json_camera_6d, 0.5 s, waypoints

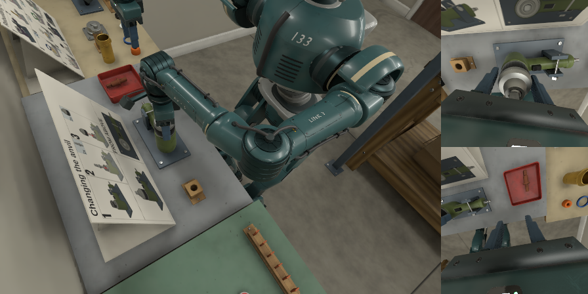R -266 -324 791, -12 54 83, -54 -74 40, 45. L -160 -60 759, -10 54 83, -26 -83 50, 66. Base. Camera 737, 11 -54 -83
{"right": {"position": [-0.266, -0.324, 0.791], "rotation": [-0.832, 0.405, -0.379, -0.542, -0.739, 0.400], "gripper": 0.045}, "left": {"position": [-0.160, -0.060, 0.759], "rotation": [-0.961, 0.161, -0.224, -0.256, -0.825, 0.504], "gripper": 0.066}, "base": [0.000, 0.000, 0.000]}

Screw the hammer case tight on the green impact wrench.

{"right": {"position": [-0.266, -0.323, 0.791], "rotation": [-0.832, 0.405, -0.378, -0.542, -0.739, 0.400], "gripper": 0.045}, "left": {"position": [-0.160, -0.060, 0.758], "rotation": [-0.183, 0.816, -0.549, -0.977, -0.212, 0.012], "gripper": 0.066}, "base": [0.000, 0.000, 0.000]}
